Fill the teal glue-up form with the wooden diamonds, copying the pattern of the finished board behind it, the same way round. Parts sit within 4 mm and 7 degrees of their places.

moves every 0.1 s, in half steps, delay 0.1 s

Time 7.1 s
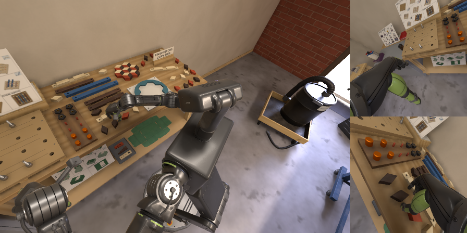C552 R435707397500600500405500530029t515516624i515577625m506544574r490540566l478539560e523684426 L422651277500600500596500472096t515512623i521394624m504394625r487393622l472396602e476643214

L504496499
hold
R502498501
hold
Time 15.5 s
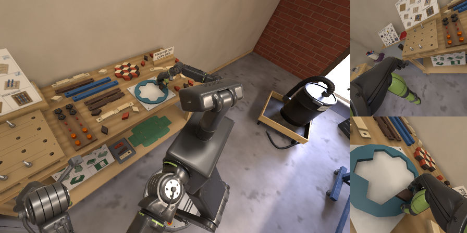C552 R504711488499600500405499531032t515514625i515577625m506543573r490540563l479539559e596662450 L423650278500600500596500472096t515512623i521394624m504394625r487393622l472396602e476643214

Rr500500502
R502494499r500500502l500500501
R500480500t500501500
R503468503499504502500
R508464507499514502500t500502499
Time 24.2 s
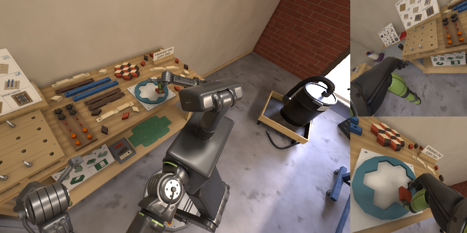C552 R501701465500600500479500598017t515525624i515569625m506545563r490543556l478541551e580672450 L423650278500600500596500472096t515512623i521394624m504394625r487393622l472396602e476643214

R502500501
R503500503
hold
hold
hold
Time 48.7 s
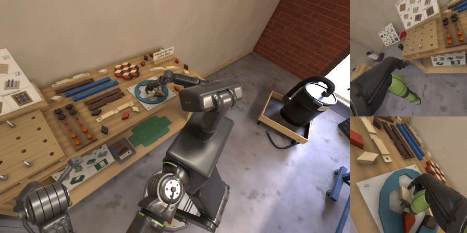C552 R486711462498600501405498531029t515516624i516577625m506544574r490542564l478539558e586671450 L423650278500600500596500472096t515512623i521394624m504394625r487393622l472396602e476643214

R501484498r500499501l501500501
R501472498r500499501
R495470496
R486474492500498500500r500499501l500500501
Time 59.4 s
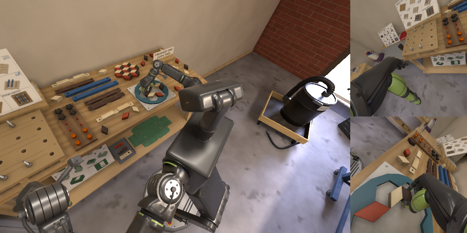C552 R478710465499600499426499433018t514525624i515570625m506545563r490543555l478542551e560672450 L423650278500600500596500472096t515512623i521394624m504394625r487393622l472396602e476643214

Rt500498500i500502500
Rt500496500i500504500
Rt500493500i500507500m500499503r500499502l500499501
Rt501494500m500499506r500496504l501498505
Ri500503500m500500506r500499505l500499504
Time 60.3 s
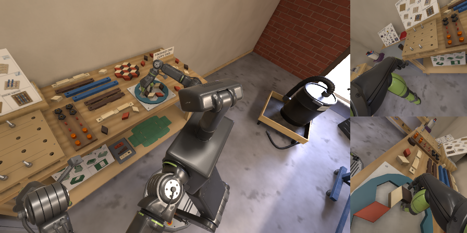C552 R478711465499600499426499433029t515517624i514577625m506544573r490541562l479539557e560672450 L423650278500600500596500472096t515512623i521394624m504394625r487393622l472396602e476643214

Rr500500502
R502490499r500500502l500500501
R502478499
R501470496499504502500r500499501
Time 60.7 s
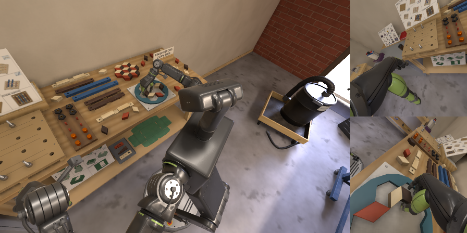C552 R478709465499600499426499433029t515517624i514577625m506544574r490541565l479539559e560672451 L423650278500600500596500472096t515512623i521394624m504394625r487393622l472396602e476643214

R497470491499510502500
R489480476500518500500
R479490460500524500500
R469496443500526500500
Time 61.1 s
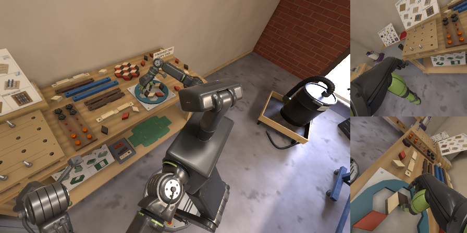C552 R475704460499600500418499442029t515517624i514577625m506544574r490540566l479539560e562672451 L423650278500600500596500472096t515512623i521394624m504394625r487393622l472396602e476643214

R459498427500528500500
R454500417500528500500e489510495
R453500415500528500500
R455498415500528500500
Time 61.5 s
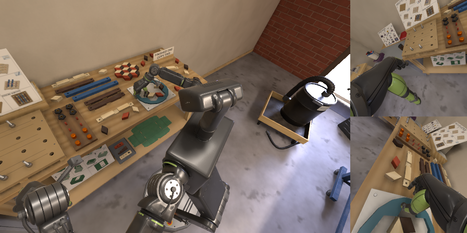C552 R466705443499600500408499460029t515517624i514577625m506544574r490540566l479539560e560674449 L423650278500600500596500472096t515512623i521394624m504394625r487393622l472396602e476643214

R455498415500530500500
R455496415500530500500
R454496417500528500500
R459500423500528500500
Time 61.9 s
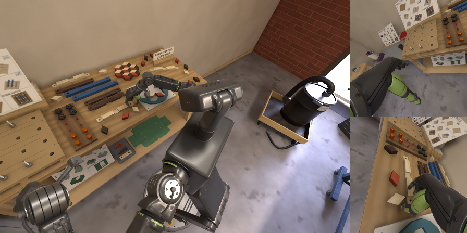C552 R457704427500600500402500478029t515517624i514577625m506544574r490540566l479539560e553677447 L423650278500600500596500472096t515512623i521394624m504394625r487393622l472396602e476643214

R464506433500528500500
R472508448499526502500
R482510463499522502500
R492510479500514500500
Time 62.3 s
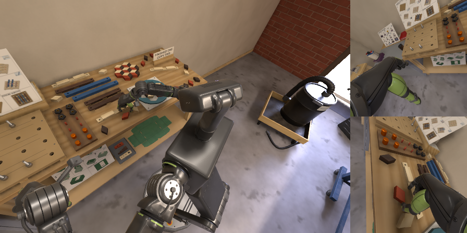C552 R449706413500600500400500500029t515517624i514577625m506544574r490540566l479539560e541682440 L423650277500600500596500472096t515512623i521394624m504394625r487393622l472396602e476643214

R498504493500506500500
R502500501
hold
hold
hold
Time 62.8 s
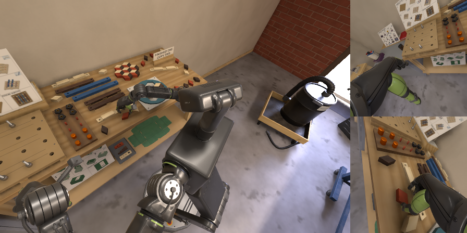C552 R448707412500600500400500502029t515517624i514577625m506544574r490540566l479539560e540683439 L423650277500600500596500472096t515512623i521394624m504394625r487393622l472396602e476643214

hold
hold
hold
hold
hold
R504498501
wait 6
R502508501500504500500
R502516501
R504524501t501505500i501495500r500500499l500500499
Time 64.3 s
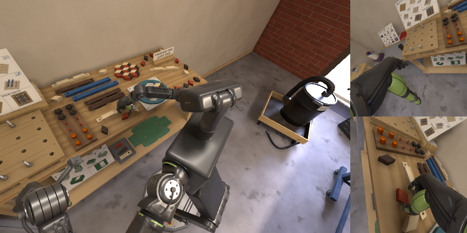C552 R448709412500600500400500504029t515517624i514577625m506544574r490540566l479539560e541684439 L423650277500600500596500472096t515512623i521394624m504394625r487393622l472396602e476643214

R504524501t500504500r500501500l501500500
R504518501500502500500t500501500i500498500r500501500
R502508501t500505500i500495500m500500499l500500499
Rt500503500i500496500m500500501r500499500l500501500
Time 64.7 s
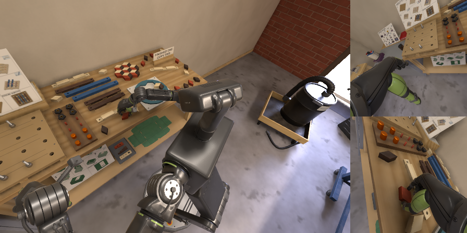C552 R449713412500600500400500505023t515520624i515573625m506544574r490541566l479539559e542685438 L423650277500600500596500472096t515512623i521394624m504394625r487393622l472396602e476643214

Rt500504500i500496500m500500501
R502498501t500504500i500496500l500500501
Rt500501500i500499500
R502496501t500505499i500494499m500500499r500501499l500500499
R502484501t500510498i501489498m500500497r500500497l501500497
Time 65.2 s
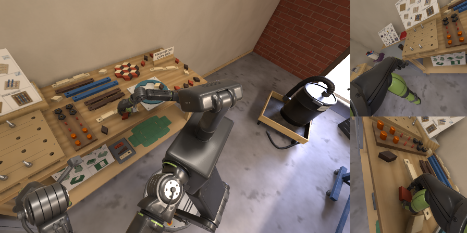C552 R448713412500600500400500505019t515523624i515570626m506543574r490540566l479539560e542685438 L423650277500600500596500472096t515512623i521394624m504394625r487393622l472396602e476643214

R504470501t501512497i502488497
R505454506499508502500t501513497i502487497m500500497r500500497l501500497
R507446511500518500500t501513497m500500497r500500497
R512454522500528500500m500500497r500500497l500500498
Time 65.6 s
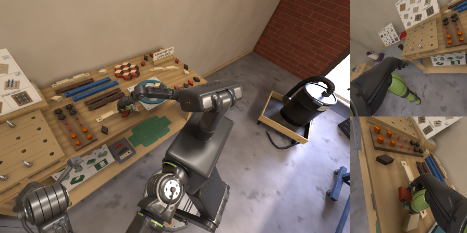C552 R449705413500600500401500511017t515524624i516568625m506544570r490540562l479539556e540683439 L423650277500600500596500472096t515512623i521394624m504394625r487393622l472396602e476643214

R519472533500534500500m500500497r500500497l500500498
R524488545500538500500
R528496552500538500500m500500497r500501497l500501498
R531498555500538500500
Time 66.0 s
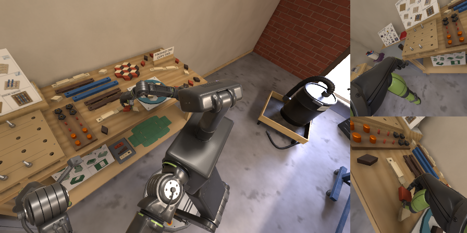C552 R453701422500600500407500537017t515524624i516568625m506544567r491540559l479540553e542682441 L423650277500600500596500472096t515512623i521394624m504394625r487393622l472396602e476643214

R531498555500538500500m500500497l500501498
R531498555502538501500r499501499
R529498555502538501500
R529498555500538500500m500501499r499501499l500501499
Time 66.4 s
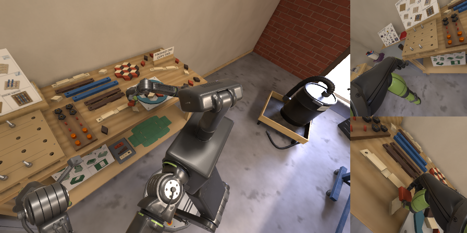C552 R459702432500600500419500559017t515524624i516568625m506544564r490541557l478541552e546682442 L423650277500600500596500472096t515512623i521394624m504394625r487393622l472396602e476643214

R531498555500538500500
R531498555500538500500e514492508
R531498555500538500500m500501499r500502499
R531496555502538501500
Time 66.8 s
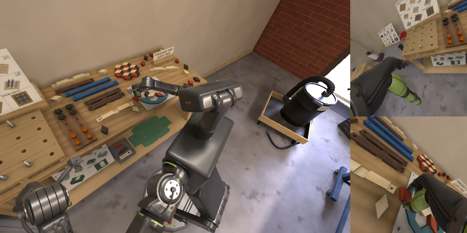C552 R465702446500600499442501582018t515524624i516568625m506545563r490542556l478542551e550681444 L423650277500600500596500472096t515512623i521394624m504394625r487393622l472396602e476643214

R530498553502538499500
R525498547501538498500
R521498542500536500500
R516500530500532500500
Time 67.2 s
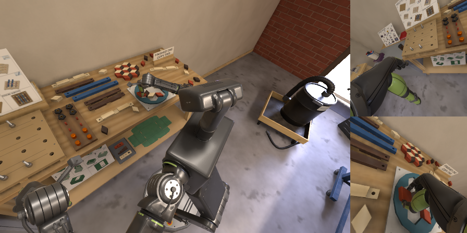C552 R470702456500600499467501595018t515524624i516568625m506545562r490543556l478542551e550681444 L423650277500600500596500472096t515512623i521394624m504394625r487393622l472396602e476643214

R513502519502524501500
R508502509502514501500
hold
hold
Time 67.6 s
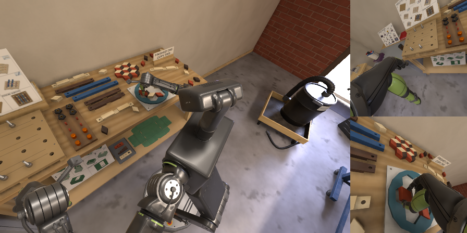C552 R472702459500600500479500598018t515524624i516568625m506545562r490543556l478542551e549681443 L423650277500600500596500472096t515512623i521394624m504394625r487393622l472396602e476643214

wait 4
R502502499
R502506499498502499500
R502510501
R502512501t502513498
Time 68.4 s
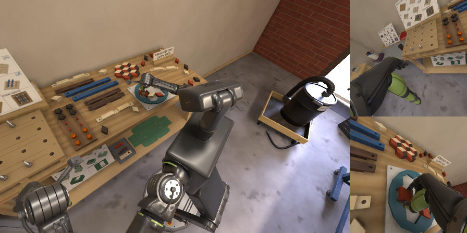C552 R472704459501600499480501598018t515524624i516568625m506545562r490543556l478542551e549682443 L423650277500600500596500472096t515512623i521394624m504394625r487393622l472396602e476643214

R504514501
R504516501
R506518502
R504518501
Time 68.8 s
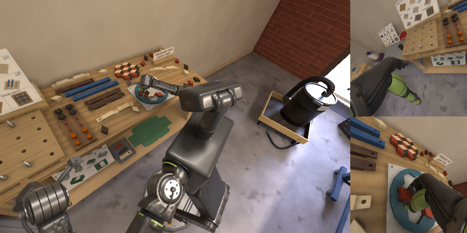C552 R472707459501600499480501598018t516524625i516568625m506545562r490543556l478542551e550683442 L423650277500600500596500472096t515512623i521394624m504394625r487393622l472396602e476643214

R502516501
R501512498
R501506498
hold
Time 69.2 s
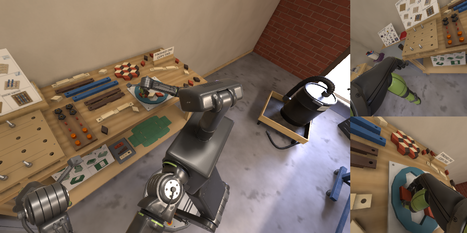C552 R472711459501600499480501598018t516524625i516569625m506545562r490543556l478542551e550685442 L423650277500600500596500472096t515512623i521394624m504394625r487393622l472396602e476643214

hold
Rt501510498i501490498
Rt500503499i500497499
Rt500499500i500501500
Rt500497500i500503500
Rt500495500i500505500
Rt500492500i500508500m500499505r500498504l500499504
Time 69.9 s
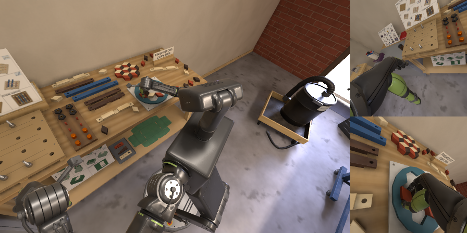C552 R472711459501600499480501598021t516523625i515571626m506545562r490543556l478542551e550685442 L423650277500600500596500472096t515512623i521394624m504394625r487393622l472396602e476643214

Rt500494500i500505500m500498507l500499503
Rt500497500m500498507r500498507l501498506
Rm500500506r500500504l501499503
Rm500500505r500500504l500500503
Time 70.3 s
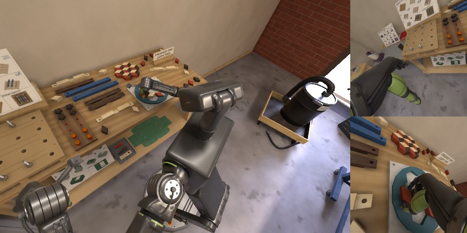C552 R472711459501600499480501598030t515516625i515577626m506543569r490541560l478540555e550685442 L423650277500600500596500472096t515512623i521394624m504394625r487393622l472396602e476643214

Rl500500502
Rr500500502
Rr500500502
Rl501500501
R504496501r500499501
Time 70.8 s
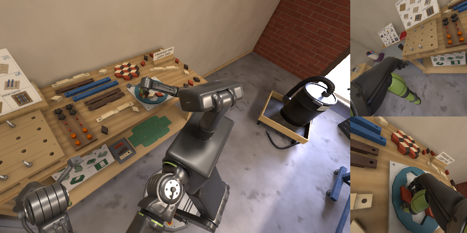C552 R472711459501600499480501598030t515516625i515577626m506543574r490541565l478539559e550685442 L423650277500600500596500472096t515512623i521394624m504394625r487393622l472396602e476643214

R504484501
R502472499500502500500
R500470492500506500500e486486506
R496472480500508500500
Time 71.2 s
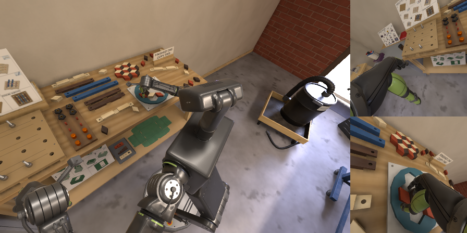C552 R472706458501600499482501598030t515516625i515577626m506543574r490540566l479539559e548683442 L423650278500600500596500472096t515512623i521394624m504394625r487393622l472396602e476643214

R491482462500514500500
R482492442499516502500e461478499
R479498431499516502500e463430524
R484496430502516501500e459404531
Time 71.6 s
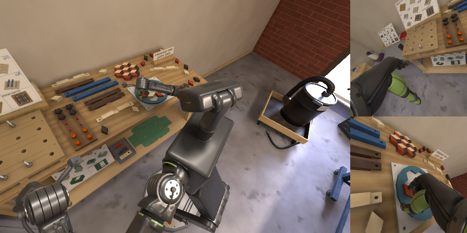C552 R468704449500600499490501600030t515516625i515577626m506543574r490540566l479539559e543681441 L423650277500600500596500472096t515512623i521394624m504394625r487393622l472396602e476643214

R485500431500518500500e449410516
R484504430498518499500e440424498
R482506434498518499500e438440485
R487508448499516502500e453460484
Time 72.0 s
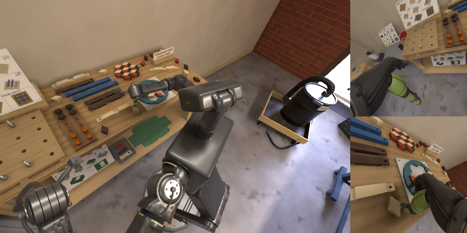C552 R464705431501600500505500600030t515516625i515577626m506543574r490540566l479539559e529660444 L423650277500600500596500472096t515512623i521394624m504394625r487393622l472396602e476643214

R491510466499514502500e467482484
R498506485e484494491
hold
hold
